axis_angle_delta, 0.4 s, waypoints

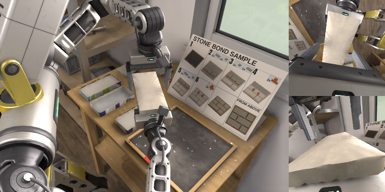R 381 89 234, 9 98 17, 100 -9 0, 52. L 381 79 284, 0 0 -100, -100 7 0, 105. Base. Camera 234 -462 726, 18 73 -66, 97 -24 0

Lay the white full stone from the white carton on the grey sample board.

right position: 0.0 0.0 0.1; rotation: 0.95 -0.31 0.00 0.1
left position: 0.1 0.0 -1.7; rotation: 0.00 -0.28 0.96 0.1
base: 0.0 0.0 0.0
